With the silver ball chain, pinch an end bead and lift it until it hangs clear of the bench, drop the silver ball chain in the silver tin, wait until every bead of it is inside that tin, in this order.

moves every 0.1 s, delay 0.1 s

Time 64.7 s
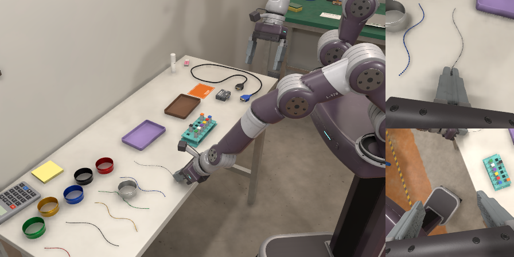C537 R556637520480590461426512566094e623547527 L485712472441572538554500584002e563616444

hold
hold
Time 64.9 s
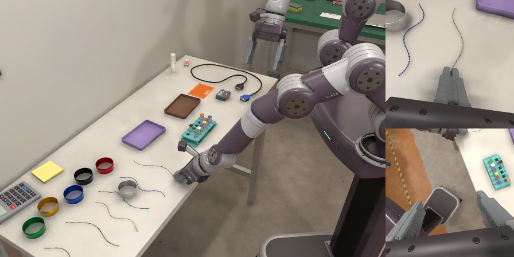C537 R556637520480590461426512566094e623547527 L485712472441572538554500584002e563616444

hold
hold
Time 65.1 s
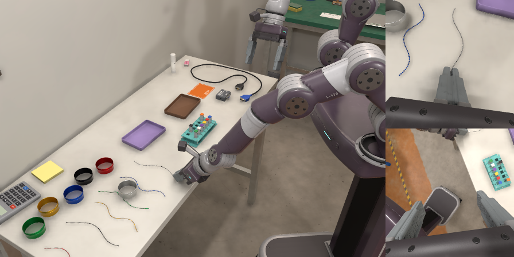C537 R556637520480590461426512566094e623547527 L485712472441572538554500584002e563616444

hold
hold
